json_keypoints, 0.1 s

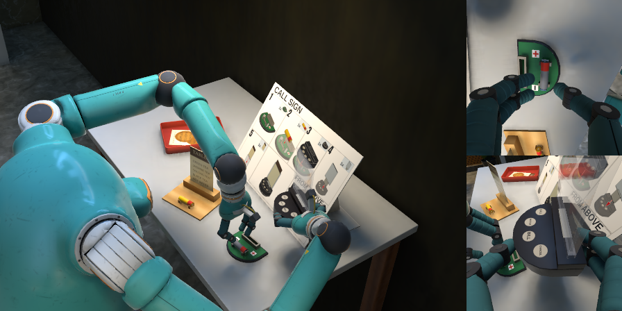R 504 -188 157, 25 83 -49, 96 -29 0, 71, tips 0 -44 145, 12 44 147, -12 45 147. L 391 -108 77, 14 2 -99, -98 -13 -14, 24, tips 0 21 145, 12 -20 146, -12 -20 146. Base. Camera -204 -968 1134, 44 66 -61, 84 -54 2
{"right": {"points": [473.6, -288.3, 216.2, 459.8, -175.1, 157.1, 547.3, -201.6, 156.6], "thumb": [0.0, -44.0, 145.3], "index": [11.5, 44.4, 146.7], "middle": [-11.5, 44.8, 146.6]}, "left": {"points": [374.4, -109.6, 196.1, 369.7, -110.6, 74.2, 412.4, -104.8, 80.3], "thumb": [0.0, 20.8, 145.1], "index": [11.5, -19.9, 146.4], "middle": [-11.5, -19.9, 146.4]}, "base": [0.0, 0.0, 0.000]}

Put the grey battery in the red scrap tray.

{"right": {"points": [473.4, -288.3, 216.2, 466.8, -177.2, 157.2, 540.0, -199.4, 156.8], "thumb": [0.0, -11.0, 138.3], "index": [11.5, 17.4, 142.7], "middle": [-11.5, 17.7, 142.6]}, "left": {"points": [374.0, -109.2, 195.6, 369.0, -110.3, 73.7, 412.3, -104.5, 79.9], "thumb": [0.0, 21.4, 145.3], "index": [11.5, -20.2, 147.0], "middle": [-11.5, -20.2, 147.0]}, "base": [-0.2, 0.1, 0.000]}
